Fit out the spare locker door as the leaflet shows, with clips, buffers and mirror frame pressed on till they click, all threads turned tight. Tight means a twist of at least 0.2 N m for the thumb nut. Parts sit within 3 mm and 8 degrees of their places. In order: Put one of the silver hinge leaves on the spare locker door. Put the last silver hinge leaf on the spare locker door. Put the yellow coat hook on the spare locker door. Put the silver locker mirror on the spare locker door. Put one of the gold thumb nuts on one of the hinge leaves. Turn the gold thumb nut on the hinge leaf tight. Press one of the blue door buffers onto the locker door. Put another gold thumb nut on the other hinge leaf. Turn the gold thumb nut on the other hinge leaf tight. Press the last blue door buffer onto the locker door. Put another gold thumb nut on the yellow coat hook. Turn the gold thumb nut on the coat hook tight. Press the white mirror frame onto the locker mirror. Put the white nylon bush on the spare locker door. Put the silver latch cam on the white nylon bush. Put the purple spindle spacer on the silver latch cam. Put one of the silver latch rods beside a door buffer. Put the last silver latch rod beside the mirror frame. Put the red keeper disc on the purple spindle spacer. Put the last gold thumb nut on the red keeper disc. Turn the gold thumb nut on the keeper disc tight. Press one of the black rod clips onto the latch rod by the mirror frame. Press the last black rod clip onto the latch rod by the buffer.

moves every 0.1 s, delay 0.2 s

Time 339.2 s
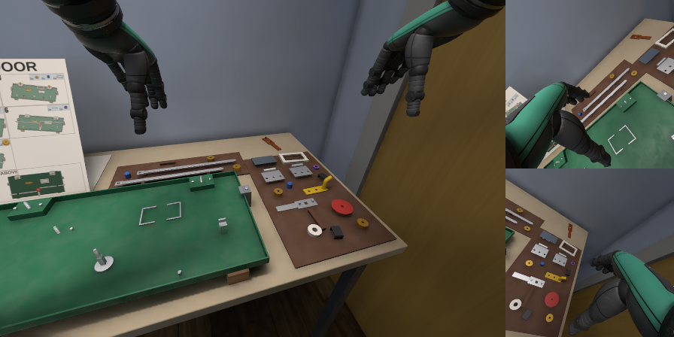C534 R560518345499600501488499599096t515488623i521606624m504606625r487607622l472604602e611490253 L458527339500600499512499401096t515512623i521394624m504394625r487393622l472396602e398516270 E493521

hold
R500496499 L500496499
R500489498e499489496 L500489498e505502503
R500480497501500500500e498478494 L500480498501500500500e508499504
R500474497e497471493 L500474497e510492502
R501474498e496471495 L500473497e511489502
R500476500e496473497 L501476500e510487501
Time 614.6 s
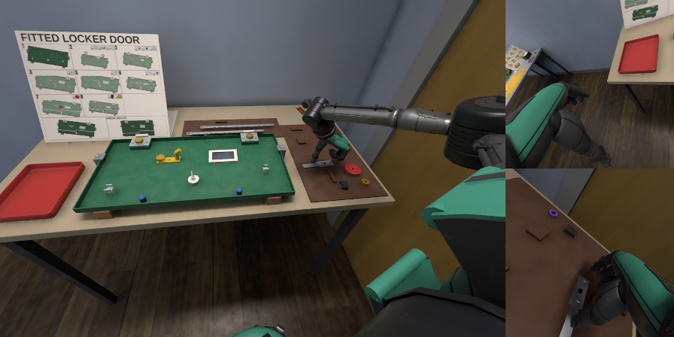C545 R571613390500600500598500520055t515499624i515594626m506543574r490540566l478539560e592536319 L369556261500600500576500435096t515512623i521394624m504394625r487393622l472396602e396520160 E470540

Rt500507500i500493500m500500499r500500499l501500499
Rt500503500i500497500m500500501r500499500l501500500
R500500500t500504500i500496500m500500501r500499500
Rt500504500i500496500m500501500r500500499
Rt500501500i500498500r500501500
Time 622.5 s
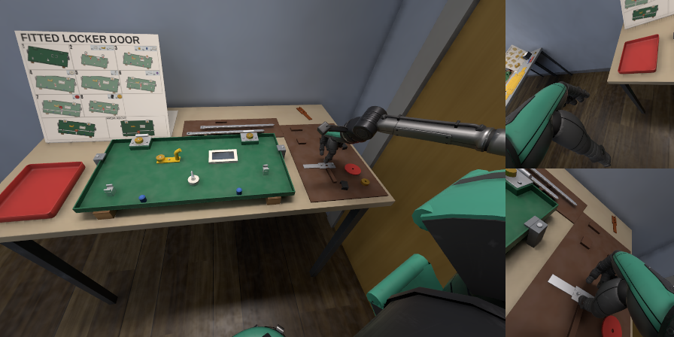C545 R566608387499600501489499599016t515526625i515570627m506544574r490540566l479539560e613531295 L369556261500600500576500435096t515512623i521394624m504394625r487393622l472396602e396520160 E470540

Rt501477496i502520496
Rt501488497i501509498
hold
hold
hold
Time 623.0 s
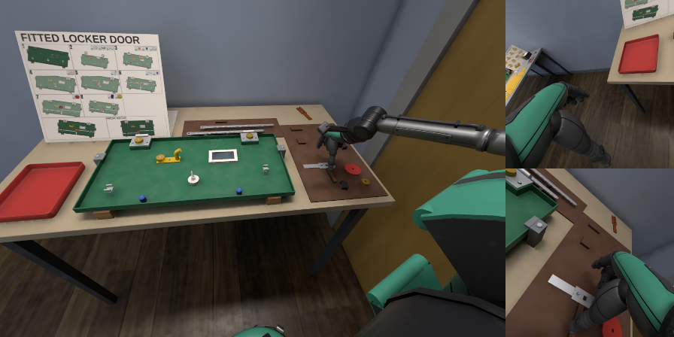C545 R566608387499600501489499599070t515488623i515604624m506544574r490540566l479539560e613531295 L369556261500600500576500435096t515512623i521394624m504394625r487393622l472396602e396520160 E470540

R499505500t500505502i500490502
R499510499t500510502i500484501
Rt500512501i500484496
R500502500t500511500i500488489
Ri501489484
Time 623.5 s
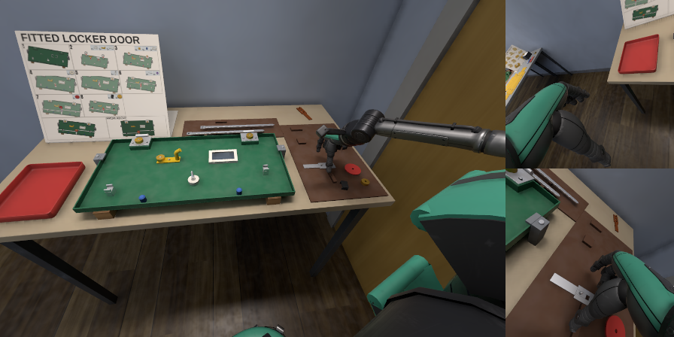C545 R566610387500600501489499599059t515494624i515592625m506544574r490540566l479539560e613531296 L369556261500600500576500435096t515512623i521394624m504394625r487393622l472396602e396520160 E470540

Ri501490488
Rt500501497i501491494
R500501500t500506492i500497498
R500505500t500512484i500497500
R500510500t500511484
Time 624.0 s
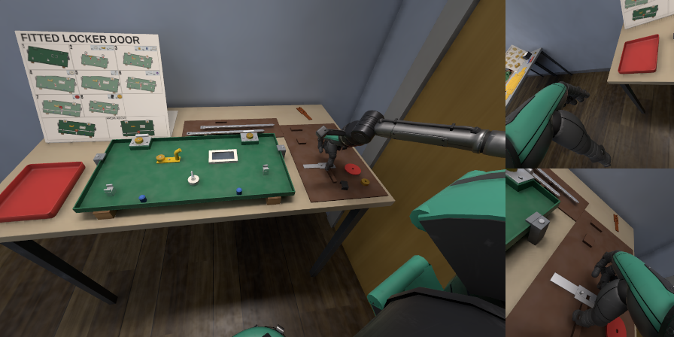C545 R566610387499600501489499599039t516505623i517574608m506544574r490540566l479539560e613532296 L369556261500600500576500435096t515512623i521394624m504394625r487393622l472396602e396520160 E470540

R500512501t500509490
R500510501t499498502i500498499
R501506500t500502500i501496498m500500498r500500498l500500498
Rt501502498i500501500m500500501r499500500l501500500
Rt501501497m500500501r500500501l500500501
